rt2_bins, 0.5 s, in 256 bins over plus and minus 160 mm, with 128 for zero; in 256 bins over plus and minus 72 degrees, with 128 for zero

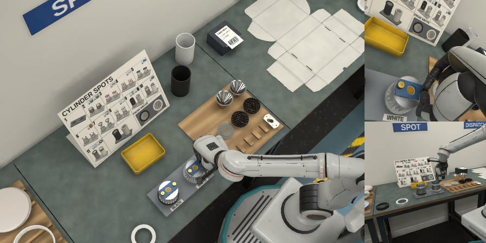R 481 161 87, 1 2 -100, 92 -40 0, 0, tips 24 52 154, 26 79 157, 9 64 89, -15 61 79, -31 60 72. Base. Camera 214 678 1566, 26 -36 -89, -76 -65 4

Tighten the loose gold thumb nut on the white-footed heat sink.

0 126 130 127 128 128 51 255 129 129 128 128 127 128 128 128 128 128 128 128 128 128 128 128 128 128
